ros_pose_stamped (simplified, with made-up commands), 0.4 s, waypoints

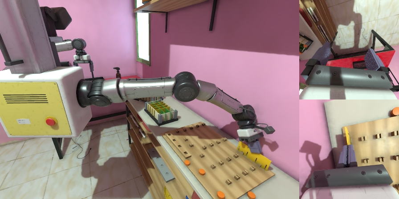R -71 -940 75, -53 -23 -82, -41 91 0, 2. L 449 12 336, 0 0 -100, 0 100 0, 94. Base. Camera -563 -456 557, 91 0 -41, 0 -100 -1
right_pose: {position: {x: -0.0714, y: -0.9396, z: 0.0746}, orientation: {x: 0.198, y: -0.932, z: 0.062, w: 0.296}}
right_gripper: {position: 0.0021}
left_pose: {position: {x: 0.4486, y: 0.0122, z: 0.3361}, orientation: {x: 0.000, y: -1.000, z: 0.000, w: 0.000}}
left_gripper: {position: 0.0940}
base: {forward: 0.0000, left: 0.0000, turn_left: 0.000}

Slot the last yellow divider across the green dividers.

right_pose: {position: {x: -0.0625, y: -0.9313, z: 0.1803}, orientation: {x: 0.182, y: -0.935, z: 0.057, w: 0.298}}
right_gripper: {position: 0.0001}
